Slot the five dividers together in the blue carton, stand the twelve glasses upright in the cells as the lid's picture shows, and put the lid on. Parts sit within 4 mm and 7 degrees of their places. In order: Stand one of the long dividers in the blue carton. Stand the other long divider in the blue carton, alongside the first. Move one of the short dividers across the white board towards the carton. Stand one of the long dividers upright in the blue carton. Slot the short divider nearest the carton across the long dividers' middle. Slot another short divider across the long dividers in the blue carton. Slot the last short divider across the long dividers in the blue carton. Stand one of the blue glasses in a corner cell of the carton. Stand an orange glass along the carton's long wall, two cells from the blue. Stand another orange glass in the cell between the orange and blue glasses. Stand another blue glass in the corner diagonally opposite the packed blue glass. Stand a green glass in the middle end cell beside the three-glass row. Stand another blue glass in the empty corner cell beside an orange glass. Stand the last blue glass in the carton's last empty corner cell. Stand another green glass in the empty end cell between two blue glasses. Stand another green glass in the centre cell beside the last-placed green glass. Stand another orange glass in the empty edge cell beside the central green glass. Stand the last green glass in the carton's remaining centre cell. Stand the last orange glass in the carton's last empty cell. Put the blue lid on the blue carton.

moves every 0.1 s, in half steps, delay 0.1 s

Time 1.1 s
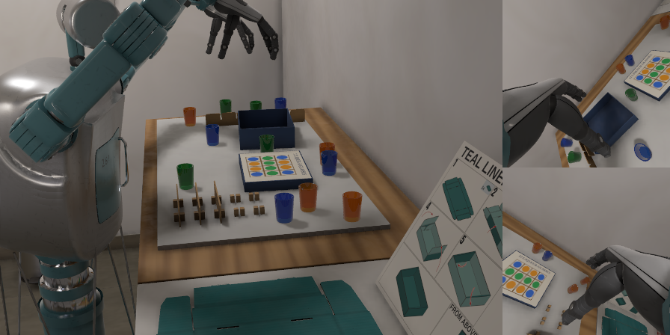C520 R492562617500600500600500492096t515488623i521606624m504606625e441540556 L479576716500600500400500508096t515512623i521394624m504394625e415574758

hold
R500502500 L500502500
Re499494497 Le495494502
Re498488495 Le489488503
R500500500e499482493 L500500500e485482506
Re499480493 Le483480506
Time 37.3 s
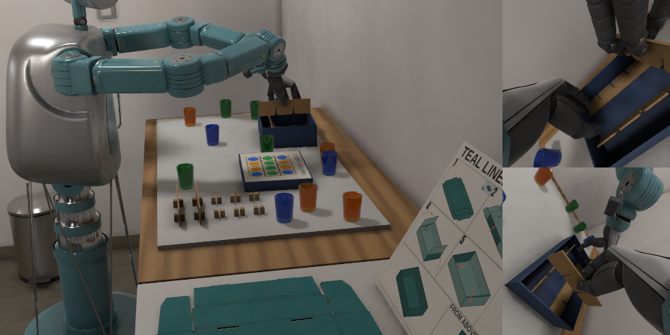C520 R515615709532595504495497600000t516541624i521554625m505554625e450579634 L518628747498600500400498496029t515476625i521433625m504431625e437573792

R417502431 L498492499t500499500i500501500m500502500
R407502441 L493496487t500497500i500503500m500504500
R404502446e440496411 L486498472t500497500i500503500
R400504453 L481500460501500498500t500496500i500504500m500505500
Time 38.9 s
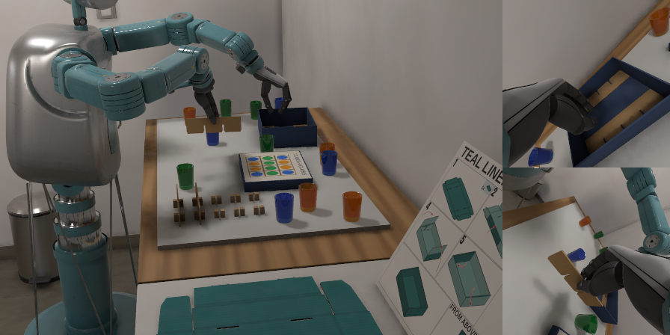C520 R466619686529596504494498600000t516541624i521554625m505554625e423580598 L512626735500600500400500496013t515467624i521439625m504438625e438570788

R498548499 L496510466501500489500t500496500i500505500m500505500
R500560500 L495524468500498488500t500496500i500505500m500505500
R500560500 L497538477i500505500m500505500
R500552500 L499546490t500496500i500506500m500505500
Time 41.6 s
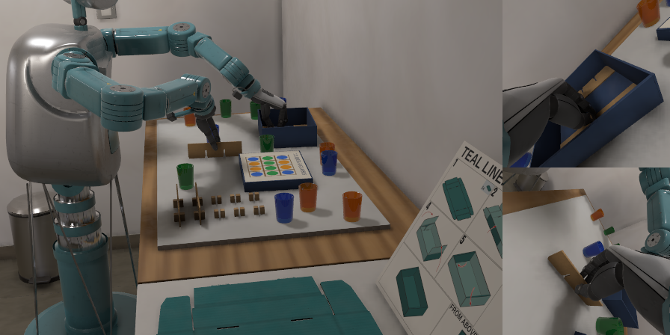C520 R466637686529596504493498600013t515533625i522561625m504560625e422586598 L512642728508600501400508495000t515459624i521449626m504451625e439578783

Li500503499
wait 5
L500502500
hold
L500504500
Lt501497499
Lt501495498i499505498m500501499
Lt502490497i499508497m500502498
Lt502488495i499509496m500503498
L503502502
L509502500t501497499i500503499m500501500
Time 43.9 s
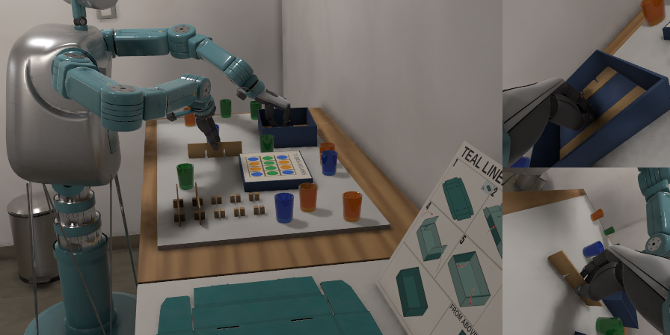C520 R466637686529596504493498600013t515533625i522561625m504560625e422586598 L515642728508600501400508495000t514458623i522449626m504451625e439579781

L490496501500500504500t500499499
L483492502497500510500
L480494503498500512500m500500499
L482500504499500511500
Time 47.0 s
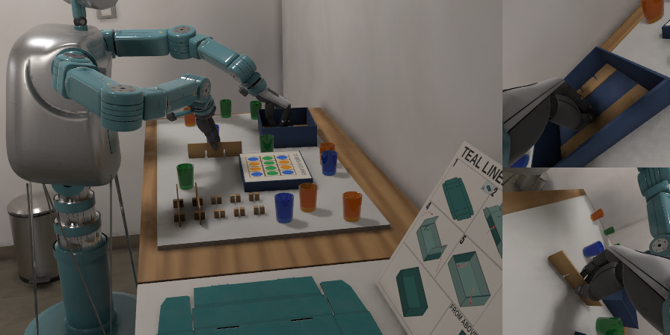C520 R466637686529596504493498600013t515533625i522561625m504560625e422586598 L514642729500600500400500495000t514459623i522452625m504451624e439580780

Lt501499500
Li500499500
Li500499500
hold
Li500498500
Lt501499499
Li501498500
Lt500499499
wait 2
L500502500i500498500
Lt501493498i500501499m501502499
Lt501489496i500504498m501503498
Lt501490496i500503498
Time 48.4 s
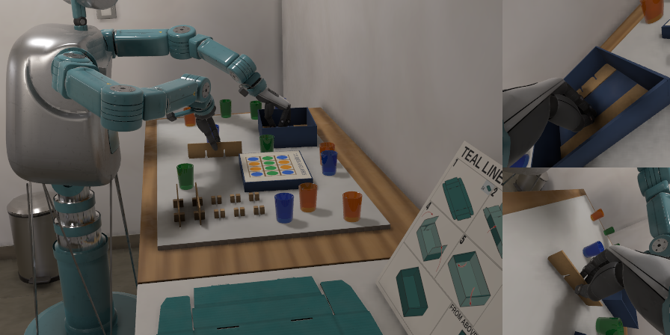C520 R466637686529596504493498600013t515533625i522561625m504560625e422586598 L514642729500600500400500495000t513459623i522452625m504451625e439580780

Lt500499500i500497501m500500499
Lt500501500i500496501m499500500
Li500496501
L500498500t501497499i500499500
L498492499500504500500t501492496i500502498m501503498
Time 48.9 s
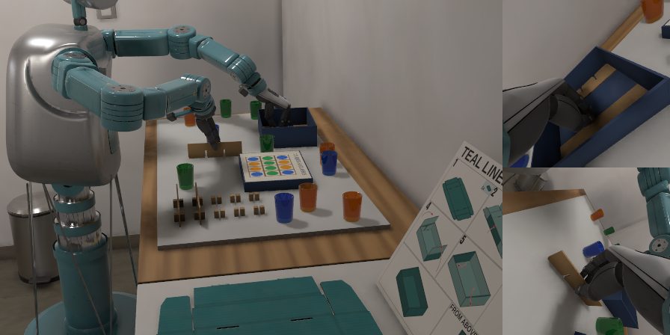C520 R466637686529596504493498600013t515533625i522561625m504560625e422586598 L514642729500600500400500495000t513460623i522452625m504451625e439580780

L498486499500510500500t501494498i500500499m501502499
L496488500499518502500t501500500i501496501m501500500
L492494502501524503500t500501500
L492500502502528501500
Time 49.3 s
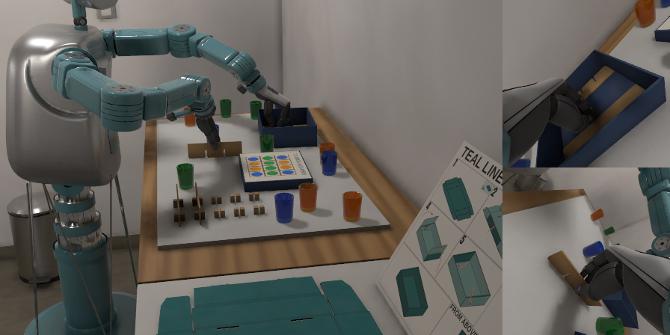C520 R466637686529596504493498600013t515533625i522561625m504560625e422586598 L513640729500600500400500505000t513460623i522452625m505451625e439579784

L492500502500530500500
L490500501499530502500t500499500
L492498502501530503500
L490500501501530503500
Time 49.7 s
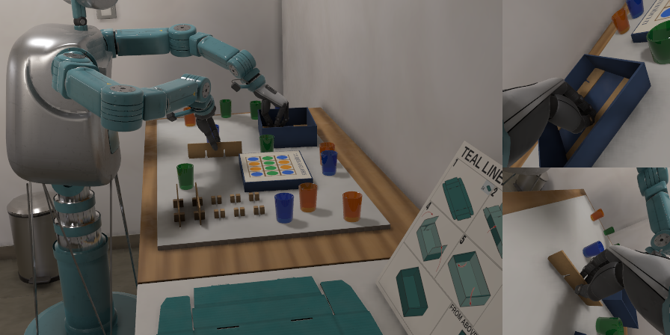C520 R466637686529596504493498600013t515533625i522561625m504560625e422586598 L511640729499600500403499526000t513461622i522452625m505451625e438580789

L492500502500526500500
L495506502500520500500t501498500
L497508501500514500500
L497510501i500497501
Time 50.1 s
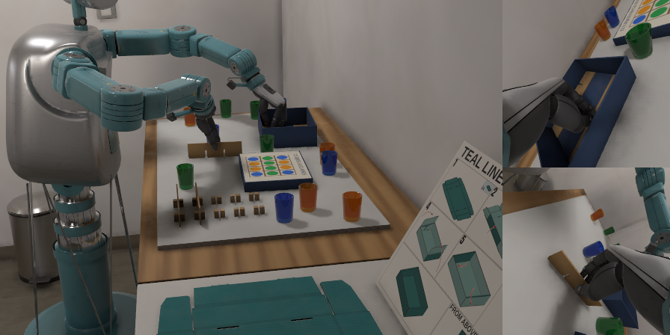C520 R466637686529596504493498600013t515533625i522561625m504560625e422586598 L509640730499600501409498541000t513460623i522452625m505451625e438581791

L500510500i500498500
L509506500500498500500i500498500
L518502501498494499500e504498484
L521502500498492499500
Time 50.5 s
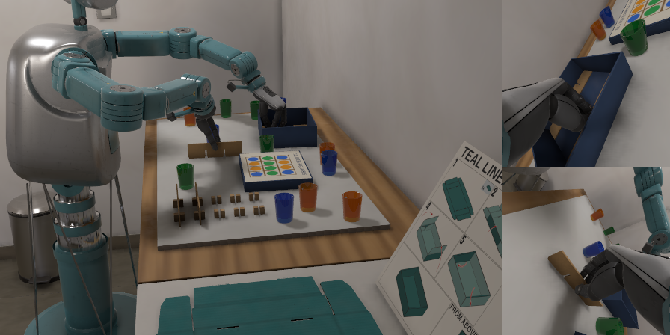C520 R466637686529596504493498600013t515533625i522561625m504560625e422586598 L510642730499600501410498543000t513460623i522452625m505450625e438582791

L521500500499492497500
L521500500499492497500
L521500503499492497500
L522502501499492497500
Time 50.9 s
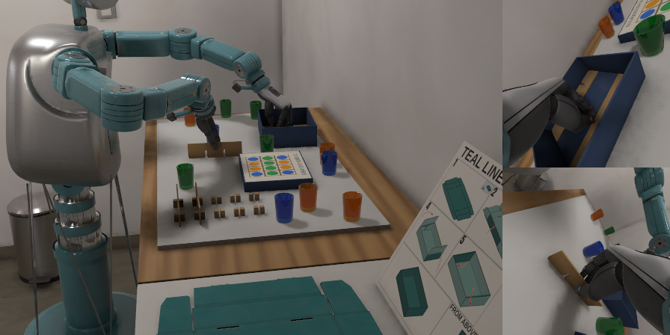C520 R466637686529596504493498600013t515533625i522561625m504560625e422586598 L515642730500600500407500537000t513460623i522452625m505450625e438583786

L522502501499492497500
L521500500499492497500
L518494501499494497500
L512478500499496497500
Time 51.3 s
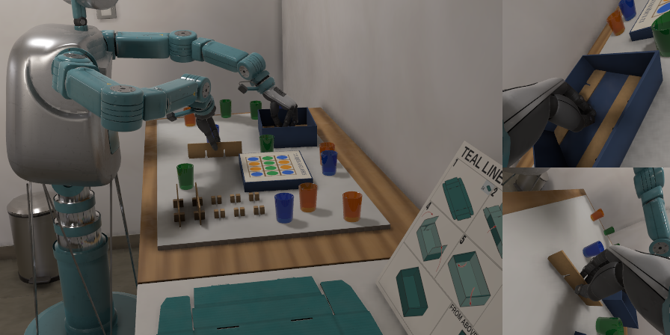C520 R466637686529596504493498600013t515533625i522561625m504560625e422586598 L519642730502600500405502532000t513460623i522452625m505450625e439584782

L505460498i501497500
L500444500t500502500i502493501m499497500
L499440502t500508500i502488501m499491500
L500442500t500511500i501488501
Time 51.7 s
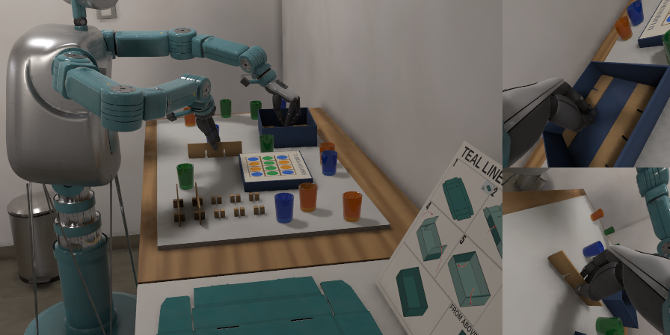C520 R466637686529596504493498600013t515533625i522561625m504560625e422586598 L520633730503600499405503531000t513461623i523451625m504449625e439579783

L500452500i500488500m500491500
L500474500t501504501
Li499496500
Lt501499501i499499500
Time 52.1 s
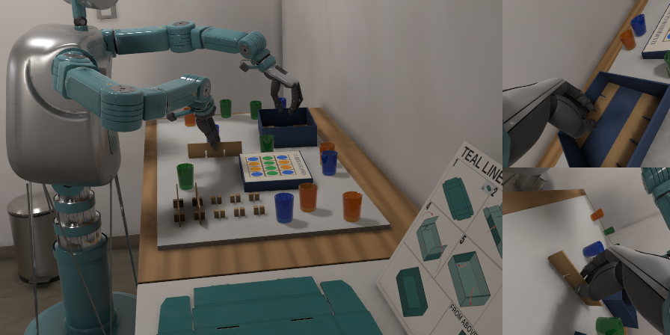C520 R466637686529596504493498600013t515533625i522561625m504560625e422586598 L520625730503600499405503531016t513470623i523438626m504440625e439576783

hold
Rt500501500i500499500 L500500500t501500500m500498500
R500486500t500495500i500505500m500505500 L500486500t501503500i499497499m500496500e499486497
R500462500t500489500i500510500m500511500 L500466500t501502500i499498499
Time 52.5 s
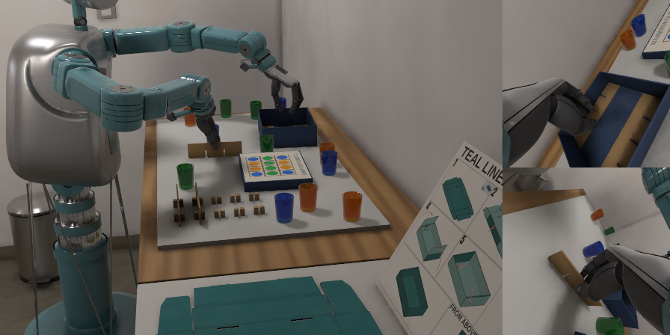C520 R466637686529596504493498600013t515533625i522561626m504561625e422586598 L520625730502600499405502531017t514470624i522437626m504438625e439576783

R509438505t500484500i500516500m500515500 L494450506500492504500
R520422513500502500500t500482499i500518500m500516500 L489446515499480511500
R541432525500506500500t500481499i500518500m500518500 L486456524497472514500
R564458538501510498500t500481500i500518500m500519500 L484470528497468514500
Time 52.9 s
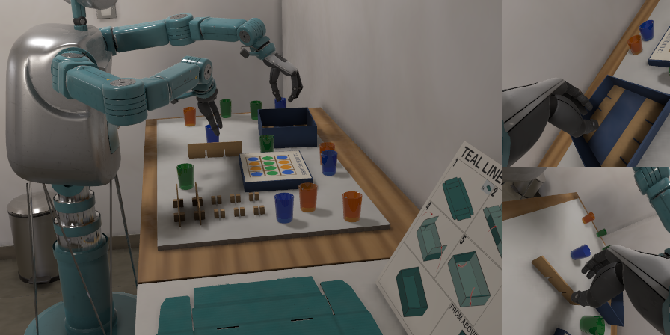C520 R470623689529596503495498600053t515513624i522581626m504580625e426582601 L518614733497600498402497520022t515472624i521435625m504435625e438569783

R583482549499510497500t500486500 L483480530496468516500
R590494552499512497500m500508500e562496562 L482484531496466516500
R593500554501512498500e559494567 L482484531494466515500
R593500554500512496500 L481484530492468514500
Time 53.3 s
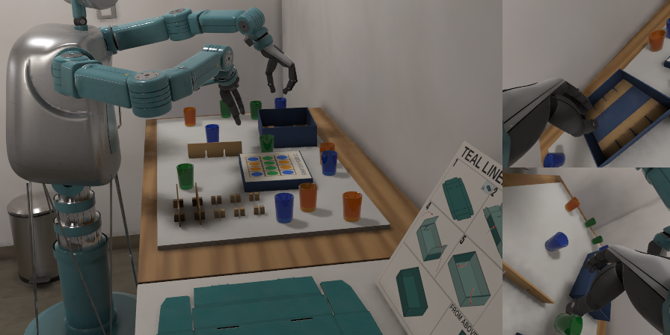C520 R488620699530595501503498600079t515500624i522593626m504594625e439581614 L514610739487599492401487496022t515472624i521435625m504435625e437565785

R593502554500512496500 L481484530491468516500
R595502555500514496500 L482484531489468515500e495482518
R596502554500514496500 L481484530490468513500
R594504553500512496500 L480484532490468513500
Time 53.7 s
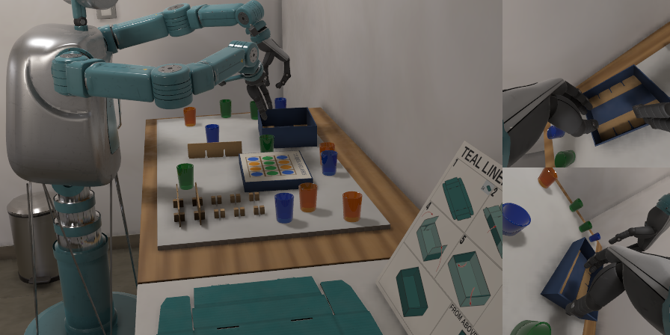C520 R508620711532595498512498599080t515499624i522594626m504594625e449581631 L510607745480596481406476474022t515472624i521435625m504435625e436562789

R592508553500512496500 L480484532489468512500
R586516551500512496500 L481484533487468511500
R570518539499510497500 L480484532487470511500
R547516526499506497500 L478484531486470508500
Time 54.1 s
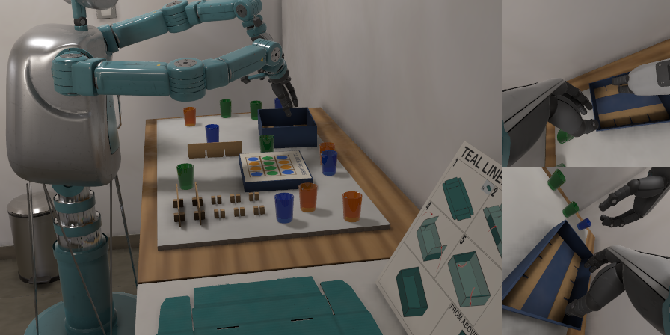C520 R525623721533594495520498598080t515499624i522594626m504594625e455583652 L506603751478592468417465456022t515472624i521435625m504435625e434560796

R525510512 L479484529486470508500
R510506503499502497500 L478484531486468508500
L478486531484468507500
L478486531484470505500
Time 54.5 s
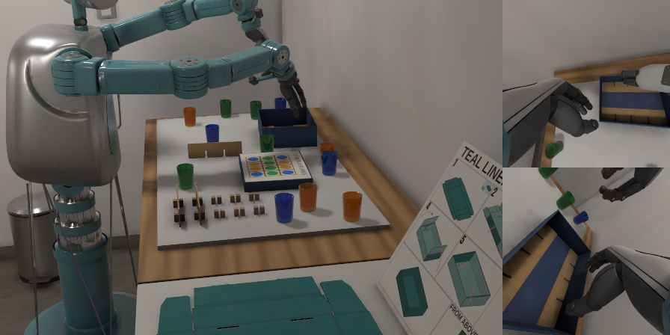C520 R529624722533594494522498598080t515499624i522594626m504594625e455583656 L501600757483587453431456443022t515472624i521435625m504435625e431559805

L478484531484472505500e479494546
R500500500 L478484531486470504500e476490544
L478486531485470503500e475494545
L478486531483470502500
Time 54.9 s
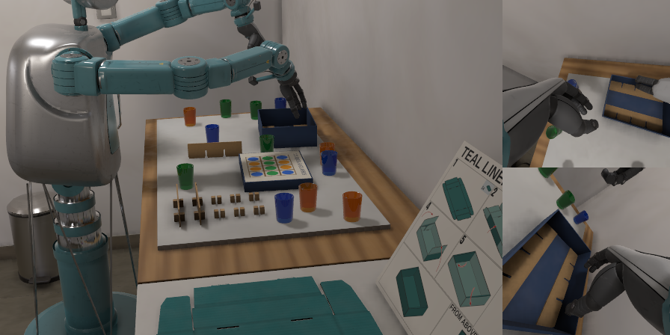C520 R529624722534594494522498598080t515499624i522594626m504594625e455583656 L497597763493581441445447435022t515472624i521435625m504435625e426558815

L478486531484472500500
L476486530486472501500
L479486525487476499500
L485490519489482499500
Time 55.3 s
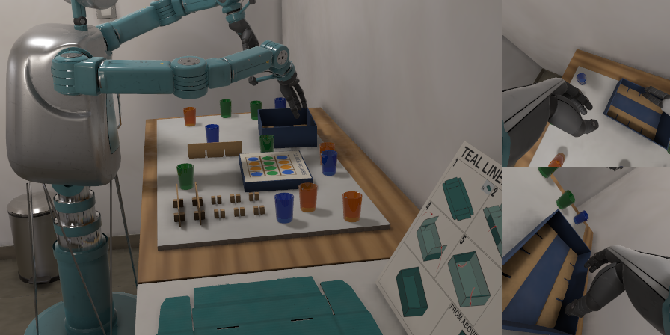C520 R529624722534594494522498598080t515499624i522594626m504594625e455583656 L493593769506573432459440432022t515472624i521435625m504435625e420559825

L491494511494488499500
L497498505
hold
hold
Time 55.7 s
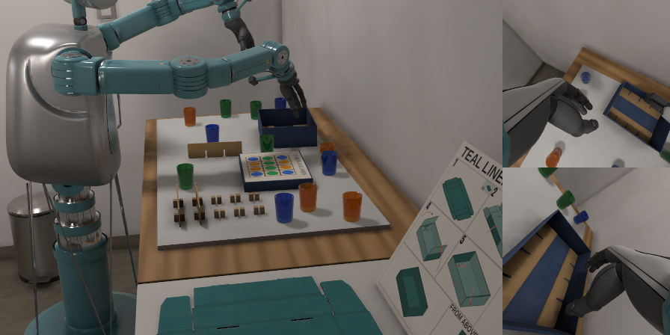C520 R529624722534594494522498598080t515499624i522594626m504594625e455583656 L492592771510571431462438431022t515472624i521435625m504435625e418559827

R500504500
R501520498
R502542497
R502556497e499522497
R502560497e498524499
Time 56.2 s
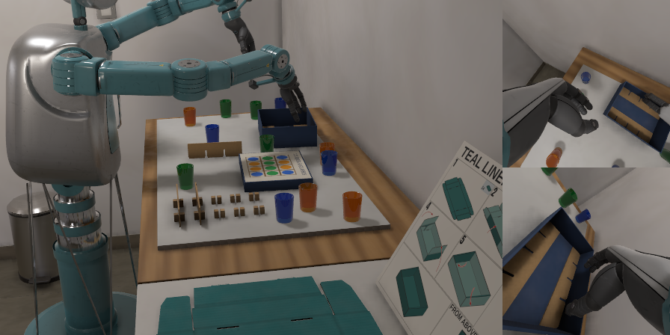C520 R529628722534594494522498598080t515499624i522594626m504594625e455585656 L492592771510571431462438431022t515472624i521435625m504435625e418559827

R502550497
R501538498
R500530500
R500524500
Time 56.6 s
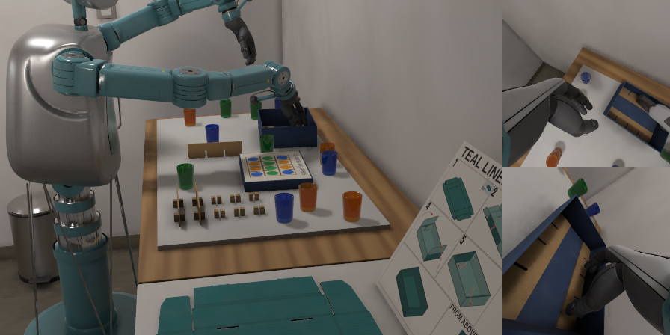C520 R529639721534594494522498598080t515499624i522594626m504594625e454590656 L492592771510571431462438431022t515472624i521435625m504435625e418559827

R500514500
R500504500
Ri500501500
R500502500500500500500
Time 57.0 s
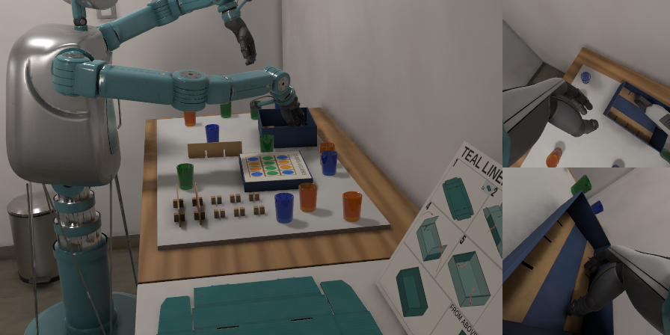C520 R529642721534594495522498598080t515499624i521594626m504594625e454592657 L492592771510571431462438431022t515472624i521435625m504435625e418559827

hold
R498502499 L500500500
R493502501
R488502500
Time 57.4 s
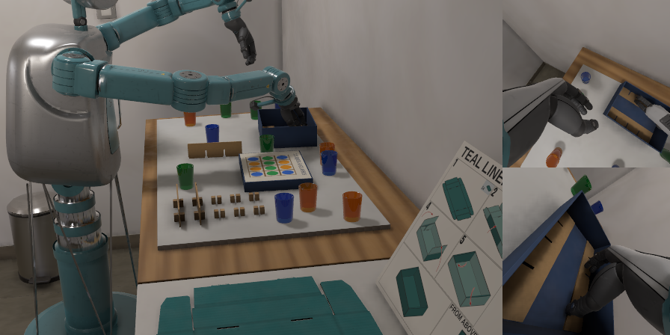C520 R529642721534594495522498598080t515499624i521594626m504594625e454592656 L492592771510571431462438431022t515472624i521435625m504435625e418559827

R484502500i500500499
R483502497
R480502498
R480502498i500499500
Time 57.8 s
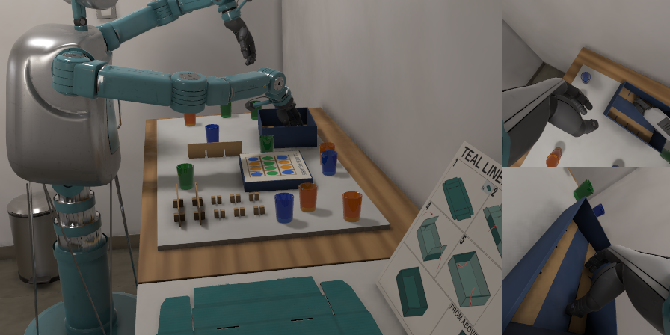C520 R525642721534594495522498598081t515499624i521595625m504594625e454592653 L492592771510571431462438431022t515472624i521435625m504435625e418559827

R482500499
R482500499
R482500499i500500501
R479502500
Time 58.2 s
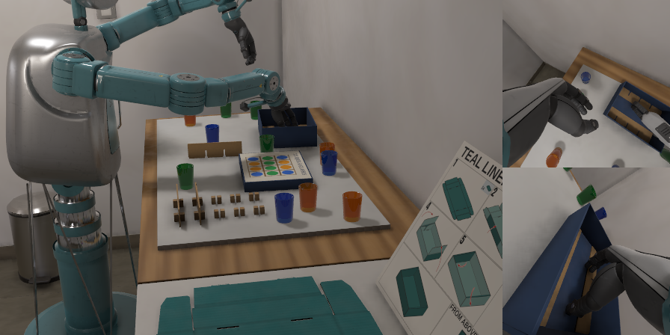C520 R521643721534594495522498598080t515499624i521594625m504594625e453592649 L492592771510571431462438431022t515472624i521435625m504435625e418559827

R480502498
R484502500
R488502500
R493502501
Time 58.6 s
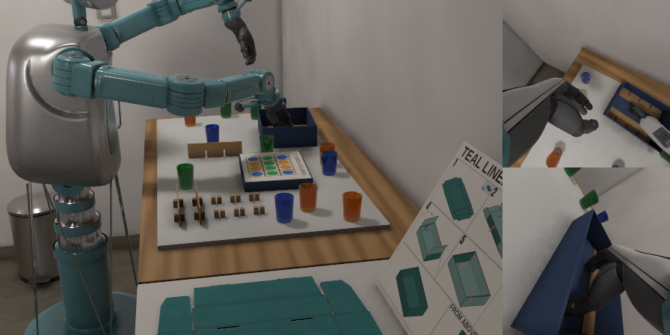C520 R518643721534594495522498598080t515499624i521595626m504594625e452592645 L492592771510571431462438431022t515472624i521435625m504435625e418559827

hold
hold
hold
R503490499501504503500i501499500
R504480500501508507500
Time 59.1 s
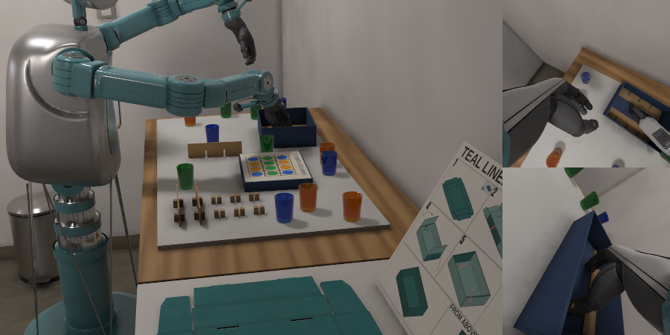C520 R517643721534594495522498598080t515499624i521595626m504594625e452592645 L492592771510571431462438431022t515472624i521435625m504435625e418559827

R508480502502514513500
R512490502505520516500
R514496503507522520500i500501500
R515498502508524523500
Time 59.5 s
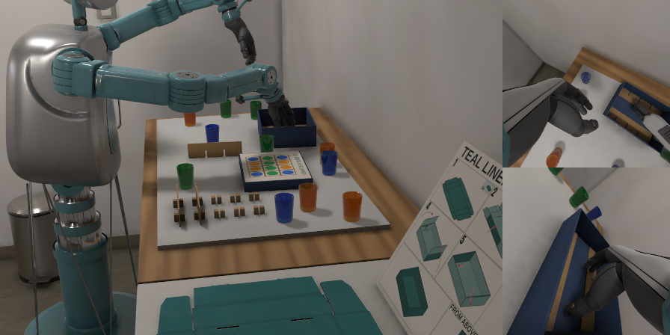C520 R519640721524597493533498594080t515499624i522594626m504594625e453590647 L492592771510571431462438431022t515472624i521435625m504435625e418559827

R515498502509524521500
R515498502507524520500
R513500501510524519500
R513498501510526519500
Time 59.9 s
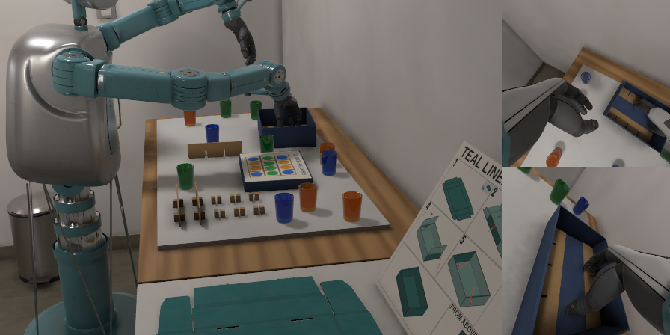C520 R521639722505600498551499586080t515499624i522594626m504594625e454590655 L492592771510571431462438431022t515472624i521435625m504435625e418559827

R514500499510524519500
R513500501511522518500
R512508500509518512500
R507514499507512508500
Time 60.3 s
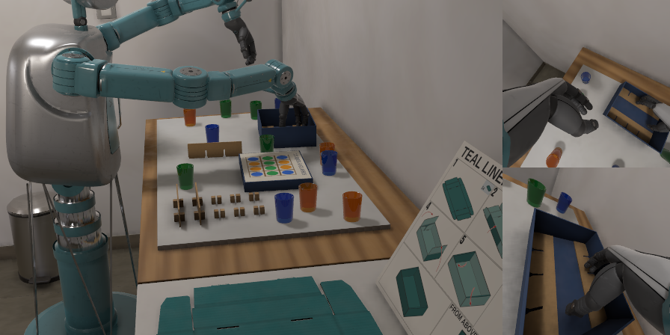C520 R523640722494600504563501577080t515499624i522594626m504594625e454590658 L492592771510571431462438431022t515472624i521435625m504435625e418559827

R503512499
R502504501502502501500
R500500500
hold
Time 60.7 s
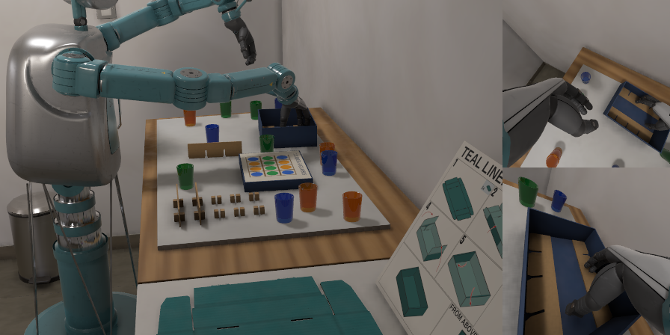C520 R524641722491599507566500575080t515499624i522594626m504594625e454591660 L492592771510571431462438431022t515472624i521435625m504435625e418559827

hold
R503500499
R505500498
R504502500
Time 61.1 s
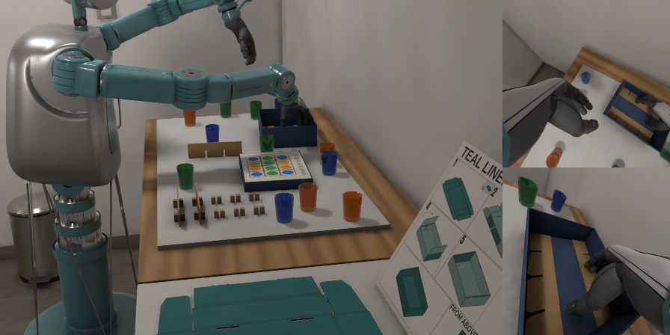C520 R524642722491599507566500575080t515499624i522594626m504594625e454591660 L492592771510571431462438431022t515472624i521435625m504435625e418559827

R502504501
hold
R500504500
hold
Rm499501500
hold
R500498500498498499500
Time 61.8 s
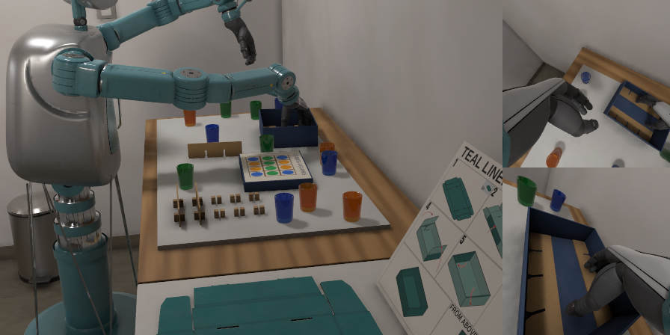C520 R525642722492599508566500575080t515499624i522594626m504594625e454591661 L492592771510571431462438431022t515472624i521435625m504435625e418559827

R500490500497496498500
R502486501494490494500t500494500i500506500m500507500
R501490503491486491500t500489499i500508500m500512500
R501496503489482487500i499507499
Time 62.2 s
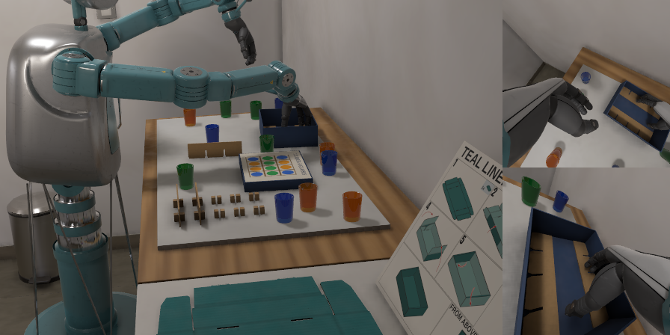C520 R525640722495600503561500579092t515494624i522600626m504600625e454590661 L492592771510571431462438431022t515472624i521435625m504435625e418559827

R502500501488482484500i500506499
R502500501490482485500i500504499
R500500500490482485500
R499500502490480485500
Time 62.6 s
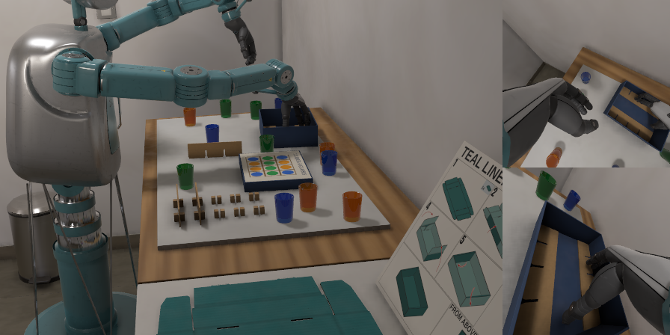C520 R526640722506600495550501586096t515488623i521606624m504606625e454590661 L492592771510571431462438431022t515472624i521435625m504435625e418559827

R500502500490482485500
R502502501493482484500e500494491
R502502501493482484500
R500502500493486487500
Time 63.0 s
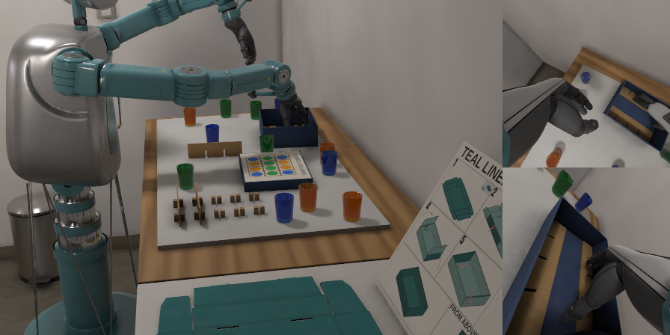C520 R526640722519598491538501592096t515488623i521606624m504606625e454589659 L492592771510571431462438431022t515472624i521435625m504435625e418559827

R500510500497492494500
R500514500499496497500
R500512500
R500506500
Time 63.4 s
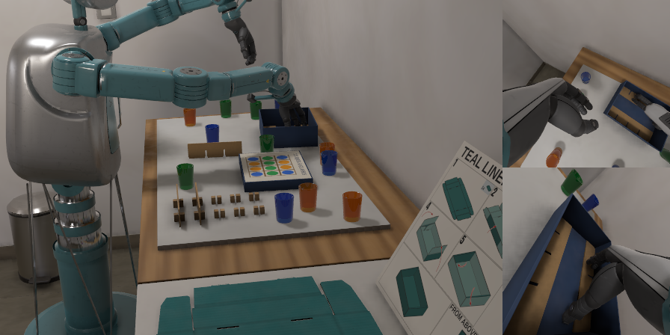C520 R526642722522597490534501594096t515488623i521606624m504606625e454590659 L492592771510571431462438431022t515472624i521435625m504435625e418559827

hold
hold
hold
R496502500
R491502500
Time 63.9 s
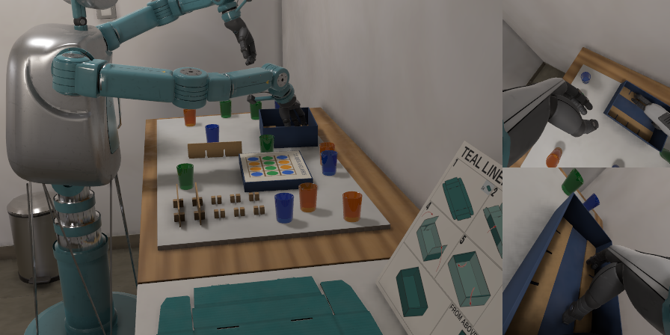C520 R526642722522597490534501594096t515488623i521606624m504606625e454590659 L492592771510571431462438431022t515472624i521435625m504435625e418559827

R487502499
R484500500i500499500
R482502499
R484502500
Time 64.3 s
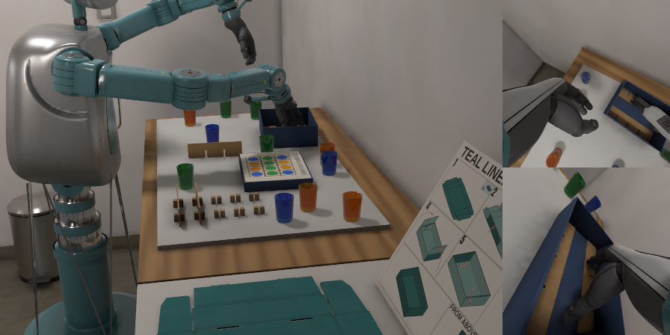C520 R523642722523597490535501594096t515488623i521606624m504606625e454590656 L492592771510571431462438431022t515472624i521435625m504435625e418559827

R485502498
R482500499
R482500499
R482502499
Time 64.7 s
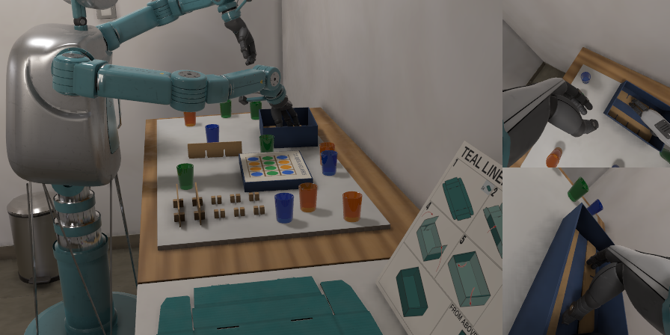C520 R519643722522597490535501594096t515488623i521606624m504606625e454591651 L492592771510571431462438431022t515472624i521435625m504435625e418559827

R484502500
R484500500
R488502498i501499500
R491502500
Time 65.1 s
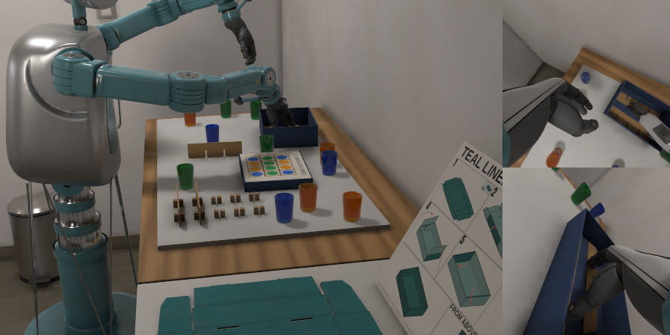C520 R516643722523597490535501594096t515488623i521605624m503607625e453591648 L492592771510571431462438431022t515472624i521435625m504435625e418559827

Rm501500500
Ri500501500m501499500
hold
hold
hold
hold
hold
Rm501498501
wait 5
Rm501498500
hold
hold
hold
hold
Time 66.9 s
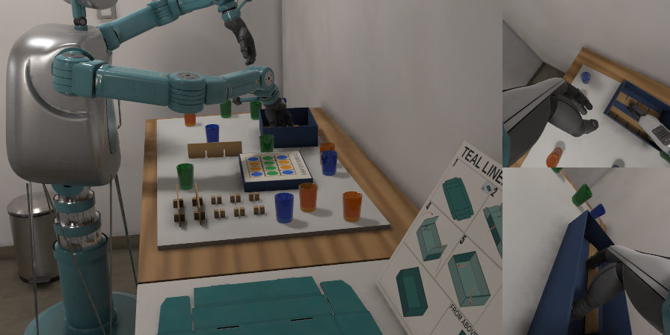C520 R516643722523597491535501594096t515488623i521606624m505606626e453591648 L492592771510571431462438431022t515472624i521435625m504435625e418559827

hold
hold
Rm501499501
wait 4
Rm501500500
Rm501500500
Rm500500499
hold
hold
Rm500500501
R500500500
hold
R502496501500502500500
R504488500499506502500
R507482499501512503500
